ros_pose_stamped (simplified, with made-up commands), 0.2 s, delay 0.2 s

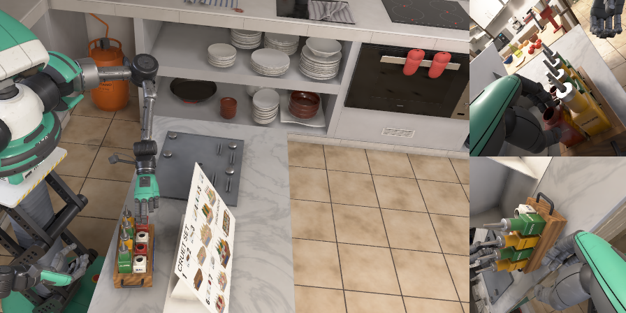R 323 -194 139, -2 100 -7, 68 -4 -74, 30, tips 15 24 125, 21 70 125, 4 69 125, -12 70 122, -28 72 109. L 424 7 128, 16 -28 -95, -41 85 -32, 29, tips 15 -25 125, 24 -68 126, 7 -69 125, -10 -43 56, -22 -42 51. Base. Camera 917 -818 1232, -19 73 -66, 94 32 9
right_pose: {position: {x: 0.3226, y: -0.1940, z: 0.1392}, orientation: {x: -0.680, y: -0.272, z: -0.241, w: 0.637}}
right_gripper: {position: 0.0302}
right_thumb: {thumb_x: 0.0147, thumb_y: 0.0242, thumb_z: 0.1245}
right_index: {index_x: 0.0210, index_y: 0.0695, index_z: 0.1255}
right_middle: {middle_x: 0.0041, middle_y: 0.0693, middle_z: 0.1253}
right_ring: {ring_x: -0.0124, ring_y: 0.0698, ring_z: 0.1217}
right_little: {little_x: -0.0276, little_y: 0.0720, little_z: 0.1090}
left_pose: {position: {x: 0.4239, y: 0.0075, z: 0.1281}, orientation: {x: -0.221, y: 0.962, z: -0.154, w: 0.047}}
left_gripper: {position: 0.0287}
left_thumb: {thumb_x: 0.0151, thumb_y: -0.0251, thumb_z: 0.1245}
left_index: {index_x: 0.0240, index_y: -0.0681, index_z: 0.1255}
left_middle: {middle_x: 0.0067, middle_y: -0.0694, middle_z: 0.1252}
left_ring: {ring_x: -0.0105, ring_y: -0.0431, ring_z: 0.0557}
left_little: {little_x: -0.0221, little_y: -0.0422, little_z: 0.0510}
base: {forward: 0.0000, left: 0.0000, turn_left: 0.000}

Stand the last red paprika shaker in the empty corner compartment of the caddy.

right_pose: {position: {x: 0.3225, y: -0.1941, z: 0.1392}, orientation: {x: -0.680, y: -0.272, z: -0.241, w: 0.637}}
right_gripper: {position: 0.0303}
right_thumb: {thumb_x: 0.0151, thumb_y: 0.0237, thumb_z: 0.1245}
right_middle: {middle_x: 0.0041, middle_y: 0.0692, middle_z: 0.1254}
right_ring: {ring_x: -0.0125, ring_y: 0.0698, ring_z: 0.1218}
right_little: {little_x: -0.0275, little_y: 0.0714, little_z: 0.1089}
left_pose: {position: {x: 0.4229, y: 0.0073, z: 0.1170}, orientation: {x: -0.221, y: 0.962, z: -0.155, w: 0.047}}
left_gripper: {position: 0.0139}
left_thumb: {thumb_x: 0.0169, thumb_y: -0.0468, thumb_z: 0.1185}
left_index: {index_x: 0.0227, index_y: -0.0566, index_z: 0.1225}
left_middle: {middle_x: 0.0056, middle_y: -0.0596, middle_z: 0.1212}
left_ring: {ring_x: -0.0107, ring_y: -0.0435, ring_z: 0.0554}
left_little: {little_x: -0.0214, little_y: -0.0413, little_z: 0.0507}
